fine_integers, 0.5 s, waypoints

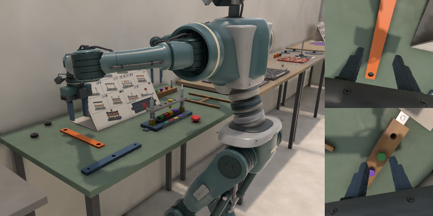R 583 -226 105, -1 1 -100, 72 70 0, 35. L 467 370 98, -1 0 -100, 0 -100 0, 50. Base. Camera -470 994 502, 60 -73 -33, -77 -64 0
58280,-22618,10450,-12150,-28797,-95,3535,46744,36996,9787,-31389,24,93,5017,0,0,0

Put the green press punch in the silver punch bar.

59256,-22871,9328,-11907,-29094,8,3535,46723,36989,9799,-31394,24,94,5017,-23,14,0
